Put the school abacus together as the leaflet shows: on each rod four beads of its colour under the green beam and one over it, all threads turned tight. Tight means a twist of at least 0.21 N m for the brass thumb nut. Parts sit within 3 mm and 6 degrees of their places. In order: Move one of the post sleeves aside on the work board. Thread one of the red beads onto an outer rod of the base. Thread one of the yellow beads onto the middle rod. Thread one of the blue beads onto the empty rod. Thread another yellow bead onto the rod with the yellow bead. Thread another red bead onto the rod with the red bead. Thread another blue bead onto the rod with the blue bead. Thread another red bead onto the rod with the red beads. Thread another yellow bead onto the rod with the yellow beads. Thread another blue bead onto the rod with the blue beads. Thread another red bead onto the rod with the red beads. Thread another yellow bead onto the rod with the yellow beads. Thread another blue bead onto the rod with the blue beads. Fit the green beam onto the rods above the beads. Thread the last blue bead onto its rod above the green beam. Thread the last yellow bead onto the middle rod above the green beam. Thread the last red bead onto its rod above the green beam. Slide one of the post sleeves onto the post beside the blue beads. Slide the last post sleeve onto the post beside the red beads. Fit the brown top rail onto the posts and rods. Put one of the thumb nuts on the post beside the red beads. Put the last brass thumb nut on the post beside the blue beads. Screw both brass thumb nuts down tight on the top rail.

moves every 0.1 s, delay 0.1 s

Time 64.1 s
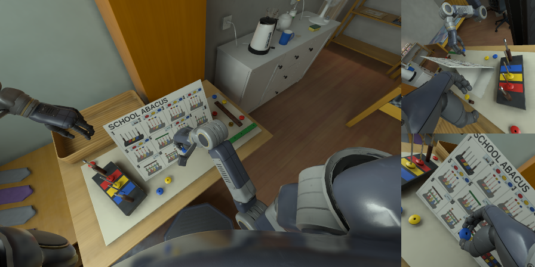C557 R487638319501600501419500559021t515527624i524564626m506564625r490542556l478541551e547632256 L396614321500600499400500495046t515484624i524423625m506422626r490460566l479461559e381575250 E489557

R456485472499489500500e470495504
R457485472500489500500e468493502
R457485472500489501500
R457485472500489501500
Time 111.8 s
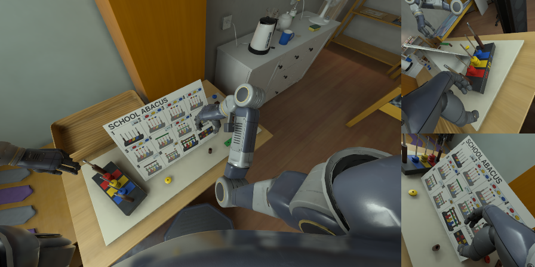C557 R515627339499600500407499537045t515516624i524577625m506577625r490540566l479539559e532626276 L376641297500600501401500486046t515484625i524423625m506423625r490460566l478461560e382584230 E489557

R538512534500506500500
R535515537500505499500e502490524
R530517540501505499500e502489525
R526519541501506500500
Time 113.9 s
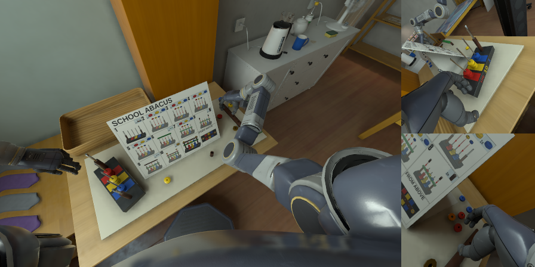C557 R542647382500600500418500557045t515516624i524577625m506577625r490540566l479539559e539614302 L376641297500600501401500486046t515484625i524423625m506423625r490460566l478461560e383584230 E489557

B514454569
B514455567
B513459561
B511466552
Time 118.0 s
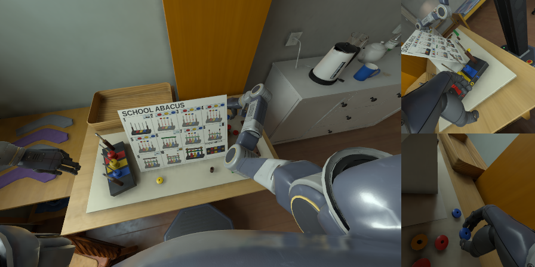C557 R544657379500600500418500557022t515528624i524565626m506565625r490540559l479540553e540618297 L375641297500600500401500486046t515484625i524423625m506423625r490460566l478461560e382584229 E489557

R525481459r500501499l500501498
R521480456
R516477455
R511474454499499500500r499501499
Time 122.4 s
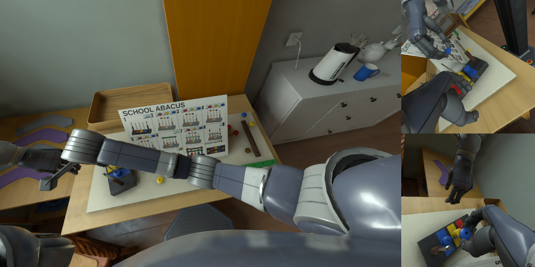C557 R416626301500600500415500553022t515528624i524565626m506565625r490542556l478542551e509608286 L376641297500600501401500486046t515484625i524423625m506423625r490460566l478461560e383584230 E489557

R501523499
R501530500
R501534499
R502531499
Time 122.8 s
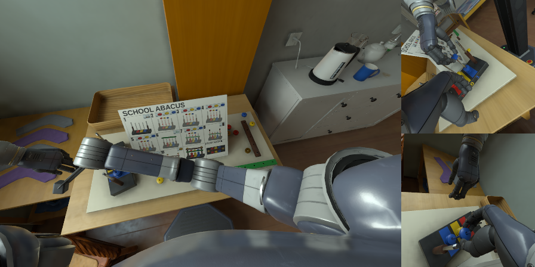C557 R416636301500600500416500553022t515528624i524565626m506565625r490542556l478542551e512612284 L376641297500600501401500486046t515484625i524423625m506423625r490460566l478461560e383584230 E489557

R502525499
R502515499
R501504499
Rt503515496i499491497m499494498r500501500
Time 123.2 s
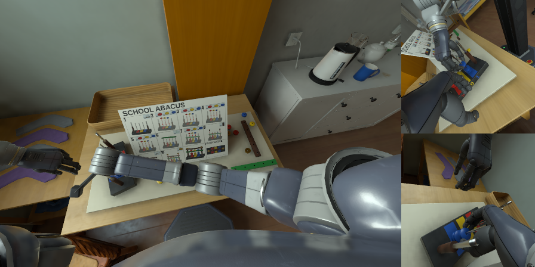C557 R416647301500600500416500553022t515528624i524565626m506565625r490542556l478542551e515615283 L376641297500600501401500486046t515484625i524423625m506423625r490460566l478461560e383584230 E489557

hold
hold
hold
hold
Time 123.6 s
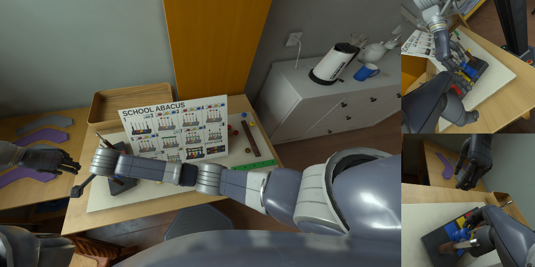C557 R416647301500600500416500553022t515528624i524565625m505565625r490543556l478542551e515615283 L376641297500600501401500486046t515484625i524423625m506423625r490460566l478461560e383584230 E489557

R501498499
hold
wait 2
Rt501507498i499495499m500498499
R501498500t500501500i500499500m500499500
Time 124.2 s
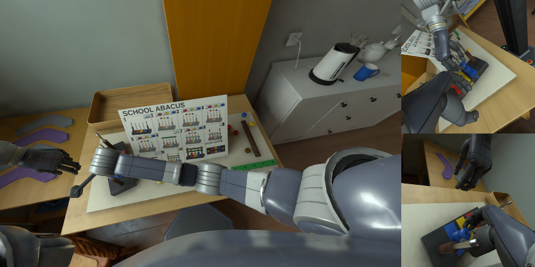C557 R416647301500600500416500554022t516528624i524565625m505565625r490543556l478542551e515614283 L376641297500600501401500486046t515484625i524423625m506423625r490460566l478461560e383584229 E489557

Rt500499500i500502500m500502500
R501496499t500498500i500503500m500503500
R501483499t500497500i500504500m500504500
R501466499t500492500i500508500m500508500r500499502l500499501
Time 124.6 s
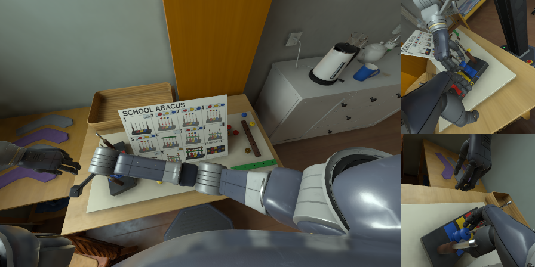C557 R416646301500600500416500554026t515526624i524567626m505567625r490543556l478542551e515614283 L376641297500600501401500486046t515484625i524423625m506423625r490460566l478461560e383584230 E489557

R501453500t500491500i500509500m500509500r500498504l501498505
R504449500r500499503l500499504 L503497499
R517456501500501500500t500497500m501504501r500499506l501498504 L512487500500502500500
R532469503500502500500l501499504e510503509 L522476501500505500500
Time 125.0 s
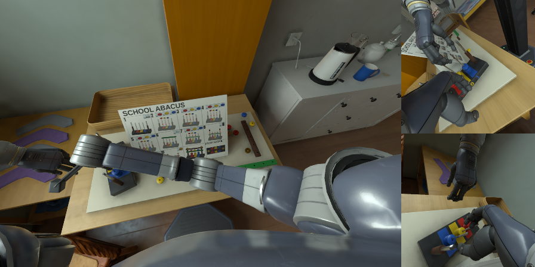C557 R416628301500600500415500553044t515517624i524577626m505576625r490541560l478540554e510609285 L376641297500600501401500486046t515484625i524423625m506423625r490460566l478461560e383584229 E489557

R546485506500502500500r500499505l501499504 L532468503500507500500
R554498507500502500500r500500502 L540464504500507500500e497491500
R557504507500503499500r500500502 L545466506500507500500e497491503
R557505507500503499500 L546470507500507500500e497493508
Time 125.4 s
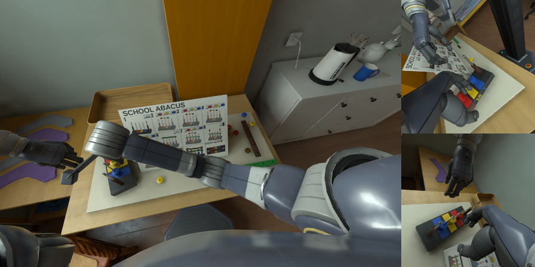C557 R431620303499600500417499556046t515516624i524577626m506578626r490540565l479539558e520615287 L386630298500600501400500494046t515484625i524423625m506423625r490460566l478461560e382581228 E489557

R556505507500503499500 L548475508500505500500e498497512
R556505507500503499500 L549478509e498497513
R556504507 L547483510500494499500e500501511
R557504507500502499500 L545489510500487499500e501504505
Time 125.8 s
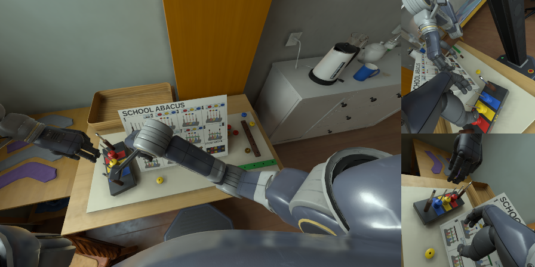C557 R458621307499600500420499560046t515516624i524577626m506578626r490540566l479539559e535624282 L409617302499600501400499503046t515484625i524423625m506423625r490460566l478461560e380579232 E489557

R557504506500503499500 L548493511500484499500e501504506
R556505506500503500500 L551494512500485499500e501503512
R556505507500503500500 L553496513500487500500e501502519
R557504508500503499500 L554497514501488500500e502500525
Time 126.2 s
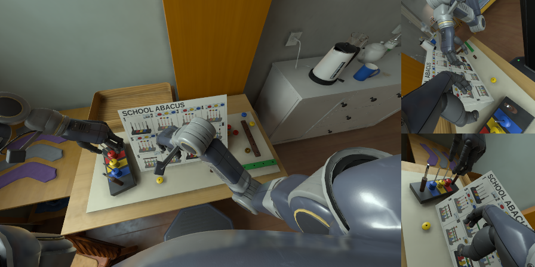C557 R482623310499600500422499563046t515516624i524577626m506578626r490540566l479539559e548630272 L430613308500600500402500482046t515484625i524423625m506423625r490460566l478461560e381580236 E489557

R556504508500503499500 L555497514501488500500e503500530
R555504509500503499500 L554497514500488499500e504496535
R555505511500503499500 L554498514500488499500e507494540
R554506513500503500500 L554498514501488500500e510491544
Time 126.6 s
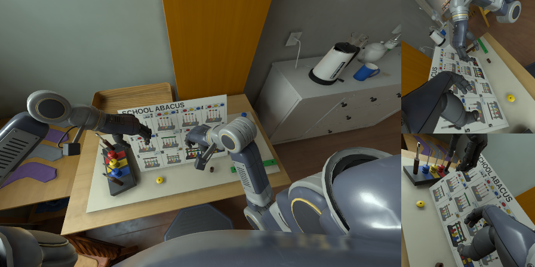C557 R506625314499600501425499566046t515516624i524577626m506578626r490540566l479539559e556632258 L453612314499600500406499465046t515484625i524423625m506423625r490460566l478461560e381579250 E489557

R553507515500503500500 L554497514501488500500e515490548
R553508518500503499500 L554497515500488500500e520490551
R551509521499503499500 L554498514500488500500e527490552
R550509523500503500500 L553498515501487500500e534491551
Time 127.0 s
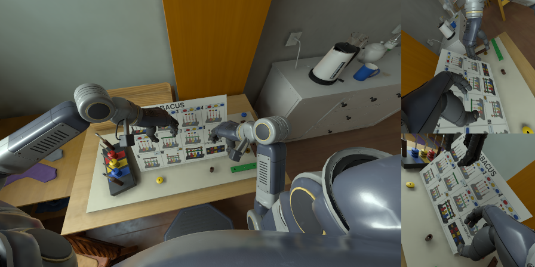C557 R529628321499600501428499570046t515516624i524577626m506578626r490540566l479539559e555632253 L477611320499600500414499449046t515484625i524423625m506423625r490460566l478461560e388575271 E489557

R548509525500504500500 L553497515501487500500e540492549
R547510527500504499500 L554497514501488500500e543493545
R545511529500504499500 L554497514501488499500e548493540
R544512531500504499500 L553498513500488499500e552492535
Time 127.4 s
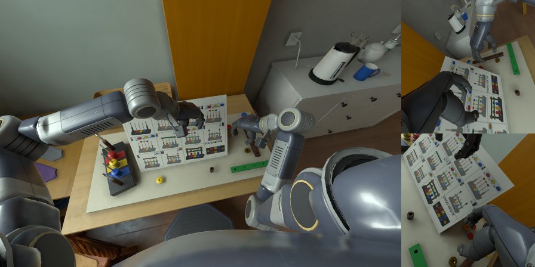C557 R548632330499600500432499573046t515516624i524577626m506578626r490540566l479539559e555632261 L497610326499600500423499436046t515484625i524423625m506423625r490460566l478461560e405570292 E489557

R543512531501504499500 L553497513500488500500e554493530
R543511531501503500500 L553497514501488500500e558493525
R543511531500503500500 L553498514501487500500e559493519
R543511531500504499500 L551501514500486500500e560494513
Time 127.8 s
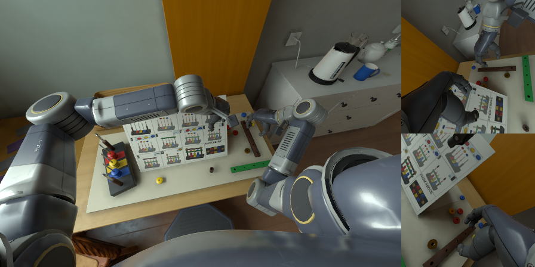C557 R570638346499600500436500577046t515516624i524577626m506578626r490540566l479539559e559630274 L524610333499600500438499422046t515484625i524423625m506423625r490460566l478461560e429567306 E489557

R542512531501504499500 L547505514501485499500e557496507
R542512531501504499500 L542509515501484499500
R542511531501504499500 L538519517501486500500
R541510530501504499500 L534530519501490500500
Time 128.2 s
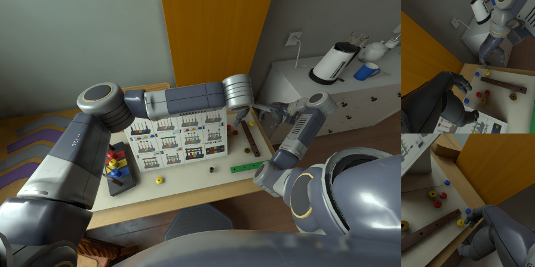C557 R589644360499600500441500580046t515516624i524577626m506578626r490540566l479539559e566624287 L545612340499600500457499410046t515484625i524423625m506423625r490460566l478461560e454565309 E489557

R535509526501504499500 L523540520500493499500
R527507520 L510547520500493499500e523520491
R514503511500501499500 L500551519501493500500e517519491
R503499502500501499500 L494552517501493500500e512521490
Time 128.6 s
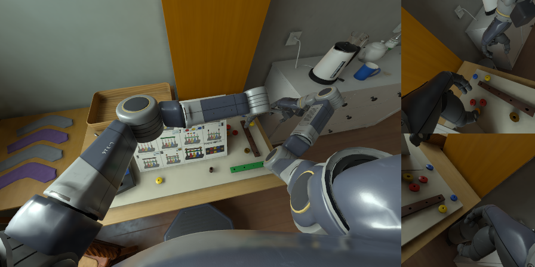C558 R604648372499600500444499583046t515516624i524577626m506578626r490540566l479539559e574617296 L556628349499600499470499405046t515484625i524423625m506423625r490460566l478461560e470572306 E489557

L491552516501493499500e513522490
L491552515501493499500
L494545511500495500500
L496535506500497500500
